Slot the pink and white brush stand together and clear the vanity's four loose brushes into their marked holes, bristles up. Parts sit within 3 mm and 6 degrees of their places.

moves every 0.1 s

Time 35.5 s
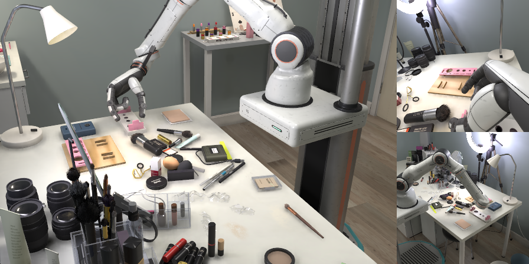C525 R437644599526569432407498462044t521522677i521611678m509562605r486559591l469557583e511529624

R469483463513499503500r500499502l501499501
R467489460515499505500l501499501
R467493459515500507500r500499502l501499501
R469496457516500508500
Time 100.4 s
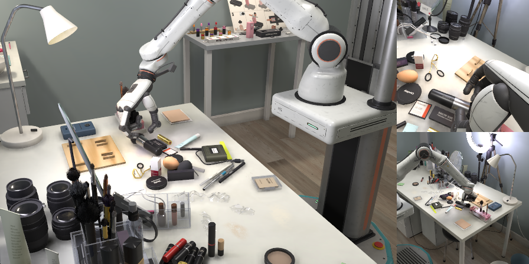C525 R452655575522595479424503435021t524537655i524597656m509561605r486557594l470556585e535524603

R500518498
R500513500
R501507500
hold
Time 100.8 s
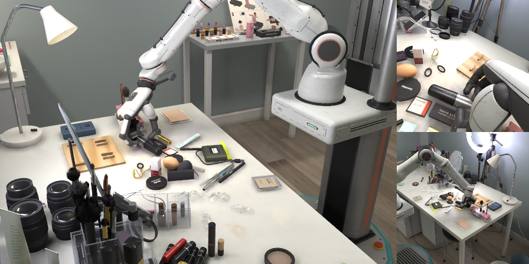C525 R452661575523595478424503435021t524537655i524597656m509561605r486557594l470556585e532528604

hold
Rt500507500i500497500
Rt500509500i500495500
Rt500507500
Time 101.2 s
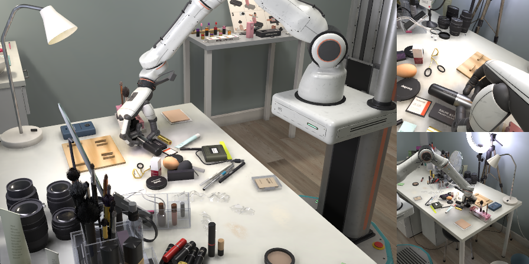C525 R452661575522595479424503435015t524541655i524594656m509561605r486557594l470556585e532528603

Rt500497499i501495500
Rt500497499i500499500
Rt500500498i500497498m500501498r499500497l501500498
Rt500503499i500497498m500500495r499500496l501501496
